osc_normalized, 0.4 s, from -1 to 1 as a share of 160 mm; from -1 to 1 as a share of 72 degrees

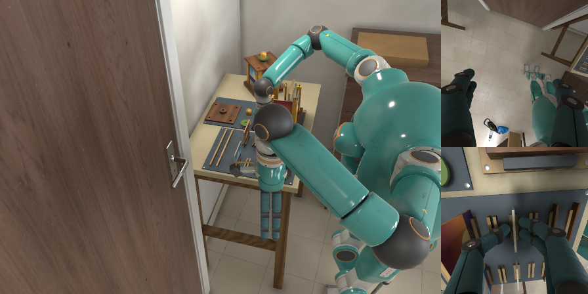R 387 -344 36, -6 1 -100, -97 24 6, 14, tips 0 -16 145, 12 15 147, -12 15 146. L 398 351 417, 0 -1 -100, 0 -100 1, 126, tips 0 75 145, 12 -74 147, -12 -74 147. Base. Camera 430 937 1111, 9 -74 -66, -100 -7 -5

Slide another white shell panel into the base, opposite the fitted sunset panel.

[0.000, 0.000, -0.056, 0.000, 0.000, 0.000, 0.79, 0.000, 0.018, 0.000, 0.000, -0.016, -0.003, 0.000, -0.017, -0.003, 0.000, 0.000, 0.000, 0.000, 0.000, 0.000, -1.00, 0.000, 0.000, 0.000, 0.000, 0.000, 0.000, 0.000, 0.000, 0.000, 0.000, 0.000, 0.000]
